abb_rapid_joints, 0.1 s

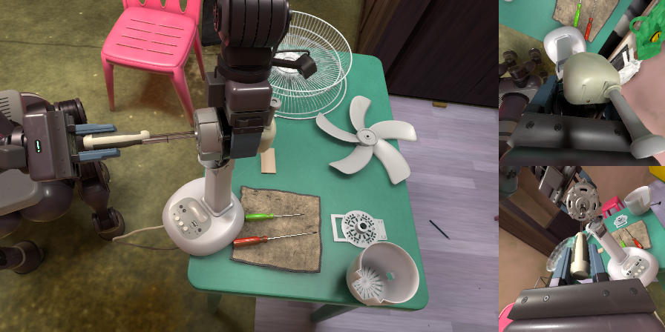R joints 60 3 -69 89 1 -15 78, 459 336 1023, 21 98 -5, 85 -21 -49, 25. L joints 64 102 -71 104 104 -59 93, 532 515 1053, 20 -12 -97, 96 -19 21, 74. Torso joints 247. Camera 788 368 1447, -42 30 -86, 43 90 10
T_ROB_R: MoveAbsJ [60.3,3.4,-69.0,88.6,1.0,-14.7,78.5], vmax, fine, tool0;
T_ROB_R: g_MoveTo 24.9;
T_ROB_L: MoveAbsJ [64.2,102.1,-71.5,104.1,104.3,-59.2,93.5], vmax, fine, tool0;
T_ROB_L: g_MoveTo 74.4;
Set_torso [246.8];

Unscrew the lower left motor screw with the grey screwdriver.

T_ROB_R: MoveAbsJ [57.3,2.2,-66.3,88.9,8.8,-14.9,84.5], vmax, fine, tool0;
T_ROB_R: g_MoveTo 0.0;
T_ROB_L: MoveAbsJ [64.2,102.1,-71.4,103.6,105.7,-59.4,92.8], vmax, fine, tool0;
T_ROB_L: g_MoveTo 65.0;
